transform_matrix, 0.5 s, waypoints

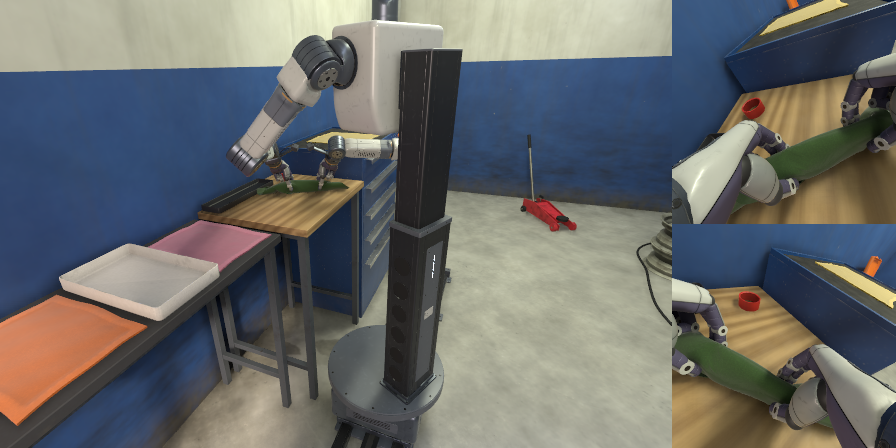R 486 -98 870, 18 23 -96, 80 -60 0, 22, tips 14 24 125, 24 60 126, 6 61 127, -10 43 56, -22 42 51. L 562 3 870, -17 -24 -96, -80 60 -1, 21, tips 14 -24 125, 25 -60 126, 6 -61 126, -10 -43 56, -22 -42 51. Base. Camera -669 822 1343, 69 -60 -41, -67 -75 -3
right matrix: 0.577 0.797 0.176 0.486 0.763 -0.603 0.231 -0.098 0.290 0.002 -0.957 0.870; gripper: 0.022; thumb: 0.014 0.024 0.125; index: 0.024 0.060 0.126; middle: 0.006 0.061 0.127; ring: -0.010 0.043 0.056; little: -0.022 0.042 0.051
left matrix: -0.576 -0.800 -0.168 0.562 -0.764 0.600 -0.236 0.003 0.289 -0.007 -0.957 0.870; gripper: 0.021; thumb: 0.014 -0.024 0.125; index: 0.025 -0.060 0.126; middle: 0.006 -0.061 0.126; ring: -0.010 -0.043 0.056; little: -0.022 -0.042 0.051
base: 0.000 0.000 0.000

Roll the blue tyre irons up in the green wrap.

right matrix: 0.577 0.798 0.175 0.473 0.764 -0.603 0.231 -0.093 0.290 0.000 -0.957 0.865; gripper: 0.007; thumb: 0.017 0.047 0.119; index: 0.022 0.048 0.122; middle: 0.006 0.050 0.122; ring: -0.011 0.044 0.056; little: -0.021 0.042 0.051
left matrix: -0.577 -0.799 -0.171 0.549 -0.764 0.601 -0.235 0.007 0.291 -0.005 -0.957 0.864; gripper: 0.007; thumb: 0.017 -0.047 0.119; index: 0.022 -0.049 0.123; middle: 0.005 -0.050 0.122; little: -0.021 -0.041 0.052
